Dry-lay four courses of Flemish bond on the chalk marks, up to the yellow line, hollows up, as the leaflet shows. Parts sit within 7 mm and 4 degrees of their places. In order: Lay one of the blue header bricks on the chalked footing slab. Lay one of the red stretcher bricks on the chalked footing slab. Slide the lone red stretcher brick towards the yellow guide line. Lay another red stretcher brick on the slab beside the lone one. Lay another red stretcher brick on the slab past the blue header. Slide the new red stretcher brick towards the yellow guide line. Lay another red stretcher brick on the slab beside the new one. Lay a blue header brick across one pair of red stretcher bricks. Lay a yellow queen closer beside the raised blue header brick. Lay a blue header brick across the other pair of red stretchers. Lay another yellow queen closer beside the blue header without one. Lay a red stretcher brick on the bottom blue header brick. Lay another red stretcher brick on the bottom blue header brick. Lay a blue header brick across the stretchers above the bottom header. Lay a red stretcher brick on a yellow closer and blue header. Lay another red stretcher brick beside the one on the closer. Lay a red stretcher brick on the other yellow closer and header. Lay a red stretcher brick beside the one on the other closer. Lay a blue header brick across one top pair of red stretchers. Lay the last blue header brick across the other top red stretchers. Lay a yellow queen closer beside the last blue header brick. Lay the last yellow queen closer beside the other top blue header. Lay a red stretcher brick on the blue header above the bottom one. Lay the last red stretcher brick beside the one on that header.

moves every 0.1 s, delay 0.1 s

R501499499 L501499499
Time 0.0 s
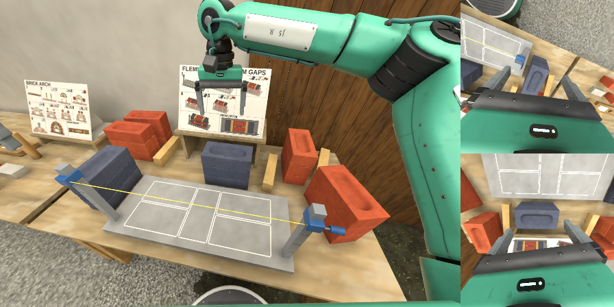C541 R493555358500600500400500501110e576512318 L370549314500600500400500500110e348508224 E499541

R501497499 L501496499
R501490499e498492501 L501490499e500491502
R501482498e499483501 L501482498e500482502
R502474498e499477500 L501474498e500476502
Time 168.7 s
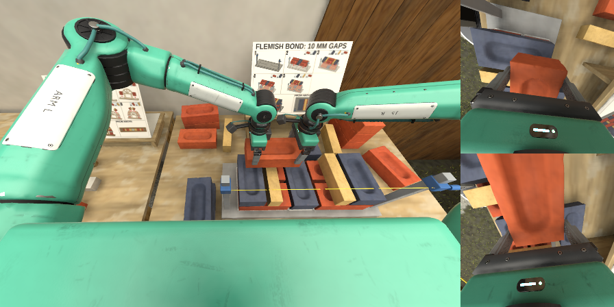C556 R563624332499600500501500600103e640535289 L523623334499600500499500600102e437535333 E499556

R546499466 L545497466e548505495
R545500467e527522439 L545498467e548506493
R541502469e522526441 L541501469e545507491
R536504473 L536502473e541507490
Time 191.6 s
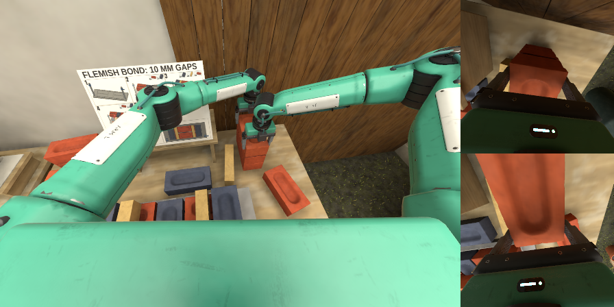C556 R528636350500600499599500514103e606542320 L520636391499600499599501516102e451567331 E499556

R497452468501487500500 L480451463501487499500
R498457465501485501500 L478456459500485499500e455477502
R498465465500483501500 L477463457500484499500e458480500
R497468466500482501500 L475467456499483499500e457484497
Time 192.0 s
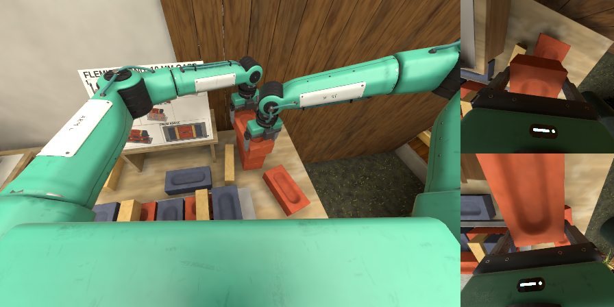C556 R528620338500600500594500533103e611533317 L513619377499600501594500535102e433558335 E499556

R493470466500482500500 L472469455499482499500e457486495
R489472468500482500500e499490498 L468471456499483499500e458488493
R483477472500482501500e490491502 L463475458500483499500e456490490
R478482475501482501500e484491506 L459480460500482500500e454492486
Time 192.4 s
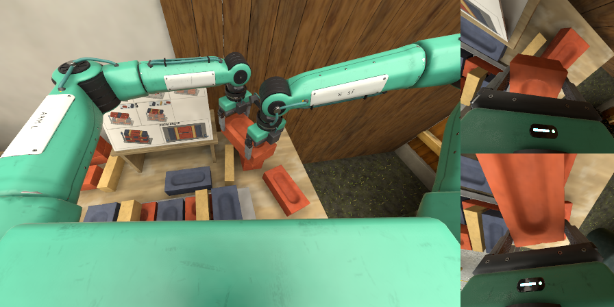C556 R525610325501600499583500556103e612527314 L501609360499600500582500557102e415552333 E499556

R473486479500483501500e476491510 L456485463499483499500e452493483
R470490482500483500500e472494513 L454489465499483499500e451496480
R468495485500483501500e468498514 L452493467500483499500e451499476
R466499486500482501500 L451497467500483500500e451501474
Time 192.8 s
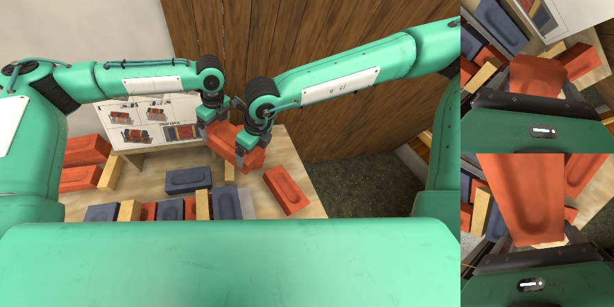C556 R514606318501600500566500575103e604523318 L482606345499600500565500576102e395549327 E499556

R465503488500483501500 L452502469500483499500e453504471
R464507490500483500500 L452506470500483499500e453504467
R463510492500483501500 L452508471500483499500e455507464
R462512493500482501500 L453510471500483499500e455509460
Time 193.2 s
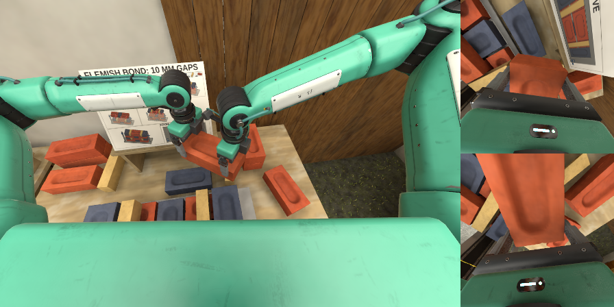C556 R499609314501600500545500589103e588524325 L462609333499600500544500590102e375550315 E499556

R461512494500482501500 L454511472500483499500e457506457
R461514493500482500500 L454512471500483499500e459505453
R460513494500482501500 L456511471500483500500
R462512494500483501500 L459511472500483500500
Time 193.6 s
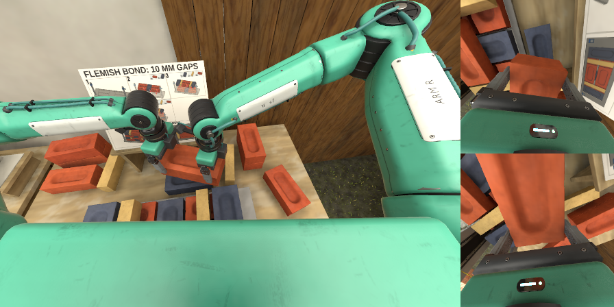C556 R483615313501600500522500598103e571529330 L442615322500600500520500598102e357552298 E499556

R468510495500486500500 L466509477500486499500
R476507496500489500500 L475506483500489499500
R485503498500493501500 L485502488500493500500
R492500498500495501500 L492499493500495500500
